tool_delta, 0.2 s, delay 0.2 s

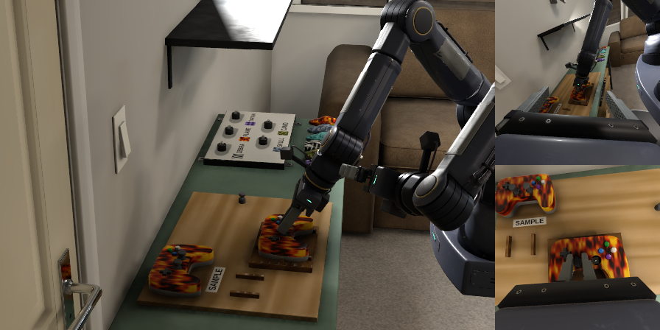R 89 799 1538, -50 86 8, 16 0 99, 15. L 230 568 1265, -30 26 92, 90 40 18, 110. Base. Camera 1700, 0 39 92, 100 -1 0

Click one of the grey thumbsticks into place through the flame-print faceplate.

R498500503500499500485 L499499500500500500500 B500500500
